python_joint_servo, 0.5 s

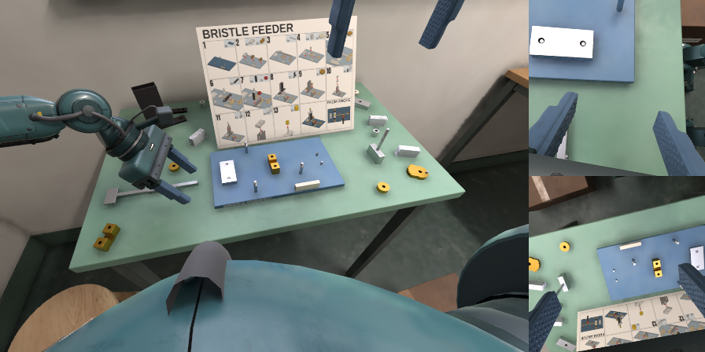R joints 150 46 -117 105 -47 99 -127, 358 -212 1157, 0 0 -100, 0 100 0, 110. L joints 100 43 -112 104 -61 51 -53, 433 81 877, -9 -51 -86, -98 17 0, 72. Torso joints 334. Base. Head -12 50. Camera 105 -16 1257, 63 -13 -77, -21 -98 0
right.servo_j([2.623, 0.801, -2.036, 1.840, -0.821, 1.733, -2.212])
right.gripper.move(0.110)
left.servo_j([1.741, 0.742, -1.963, 1.815, -1.069, 0.890, -0.921])
left.gripper.move(0.072)
torso.move(0.334)
base.move(0.000, 0.000, 0.000)
head.move(-0.210, 0.871)

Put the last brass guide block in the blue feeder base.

right.servo_j([2.623, 0.802, -2.037, 1.844, -0.823, 1.731, -2.211])
left.servo_j([1.599, 1.118, -1.886, 1.815, -0.899, 1.084, -1.430])
torso.move(0.335)
